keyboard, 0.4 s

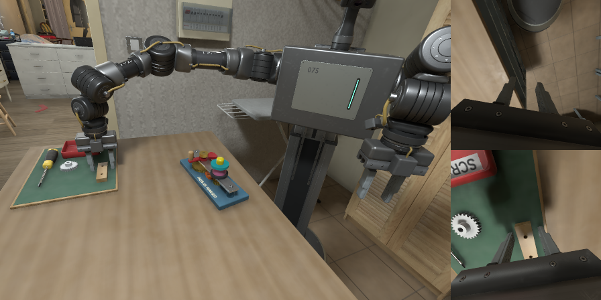R -385 438 644, 0 100 0, 92 0 39, 49. L 354 290 388, 0 100 0, 99 0 -15, 42. Base. Camera 462, 4 47 88, 100 -8 0

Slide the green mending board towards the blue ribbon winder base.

R> f1 x40
